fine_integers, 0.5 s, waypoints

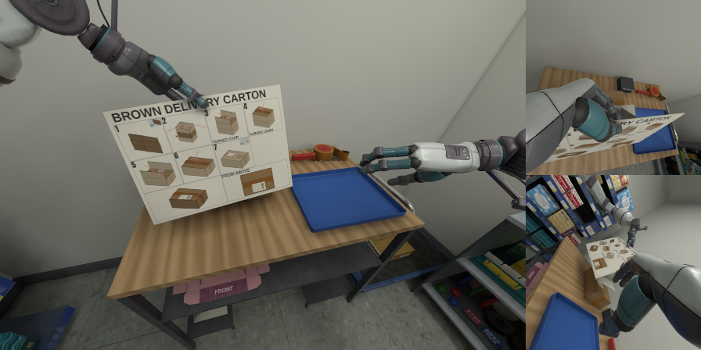R 580 -346 247, 53 40 -75, 1 88 48, 92, tips 21 2 153, 30 114 155, 6 114 154. L 683 127 407, -16 -79 -59, -85 -19 49, 0, tips 26 -46 153, 36 -62 154, 7 -66 153. Base. Camera 223 -5 537, 79 -4 -61, -6 -100 0
57964,-34618,24672,1904,25200,6383,9210,2094,166,15323,2968,11414,15452,564,11418,15447,68303,12722,40731,18911,-11838,4004,0,2612,-4568,15347,3645,-6168,15400,661,-6573,15299,0,0,0

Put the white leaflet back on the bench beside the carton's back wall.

58142,-34483,24480,1881,25245,6371,9172,2101,183,15320,2965,11432,15450,564,11381,15443,61148,10113,37731,18717,-11928,3853,0,2959,-7365,14212,2915,-4596,14631,695,-5705,14935,7,-11,-2
